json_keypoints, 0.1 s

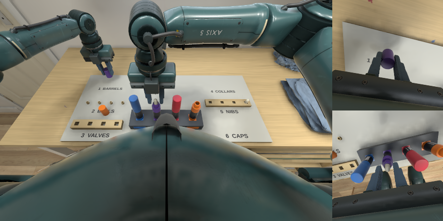R 345 34 159, 0 0 -100, 0 -100 0, 26. L 574 276 71, 1 -1 -100, 1 -100 1, 27. Base. Head 0 57. Camera 99 0 476, 54 0 -84, 0 -100 0
{"right": {"points": [345.3, 34.0, 278.9, 345.1, 57.0, 158.9, 345.0, 11.2, 158.9]}, "left": {"points": [572.9, 277.3, 191.4, 574.3, 252.7, 71.6, 574.0, 299.7, 71.2]}, "base": [0.0, 0.0, 0.000], "head": [0.002, 0.999]}

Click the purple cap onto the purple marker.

{"right": {"points": [348.0, 23.0, 308.9, 348.1, 46.0, 188.9, 348.0, 0.2, 188.9]}, "left": {"points": [549.1, 252.2, 229.4, 550.2, 241.2, 109.5, 550.1, 261.2, 109.3]}, "base": [-0.2, -0.1, 0.000]}
